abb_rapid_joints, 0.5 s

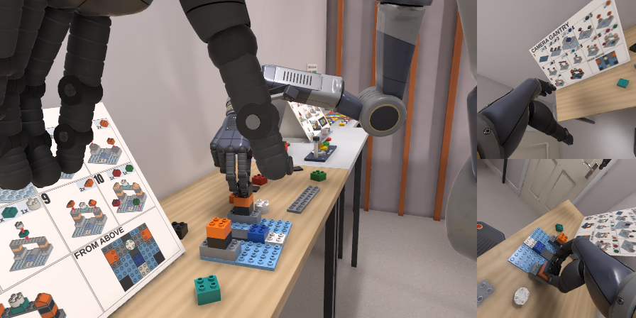R joints 51 17 -56 94 50 -93 -72, 396 -121 88, 0 0 -100, 9 100 0, 25, tips 15 24 124, 23 65 125, 6 65 125, -10 43 56, -22 42 51. L joints 37 14 -1 135 24 -115 -20, 349 310 260, 0 0 -100, -100 0 0, 96, tips 15 12 123, 21 -106 124, 4 -106 125, -13 -107 122, -28 -104 102. Torso joints 697. Base. Camera 276 452 296, 21 -94 -26, -98 -20 -5
T_ROB_R: MoveAbsJ [50.8,16.7,-56.3,94.5,50.2,-93.1,-71.9], vmax, fine, tool0;
T_ROB_R: g_MoveTo 25.4;
T_ROB_R: Set_thumb [14.8,24.5,124.0];
T_ROB_R: Set_index [23.4,65.2,124.8];
T_ROB_R: Set_middle [6.1,64.6,125.5];
T_ROB_R: Set_ring [-10.2,43.2,55.7];
T_ROB_R: Set_little [-22.1,41.6,50.7];
T_ROB_L: MoveAbsJ [37.4,13.8,-0.7,134.6,23.7,-115.2,-20.2], vmax, fine, tool0;
T_ROB_L: g_MoveTo 96.0;
T_ROB_L: Set_thumb [15.0,12.0,123.1];
T_ROB_L: Set_index [21.1,-105.7,124.2];
T_ROB_L: Set_middle [4.0,-106.2,125.3];
T_ROB_L: Set_ring [-12.6,-106.9,121.5];
T_ROB_L: Set_little [-28.2,-104.4,102.2];
Set_torso [697.2];
Set_base [0.0,0.0,0.0];

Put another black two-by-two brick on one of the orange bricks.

T_ROB_R: MoveAbsJ [50.9,16.2,-56.4,92.5,49.8,-91.8,-73.7], vmax, fine, tool0;
T_ROB_R: g_MoveTo 10.5;
T_ROB_R: Set_thumb [17.8,58.4,111.1];
T_ROB_R: Set_index [21.4,49.5,119.2];
T_ROB_R: Set_middle [5.1,46.8,117.3];
T_ROB_R: Set_ring [-10.3,43.5,55.6];
T_ROB_R: Set_little [-21.8,41.5,50.6];
T_ROB_L: MoveAbsJ [37.3,13.9,-0.8,134.4,23.5,-115.2,-20.0], vmax, fine, tool0;
Set_base [0.0,0.1,0.0];
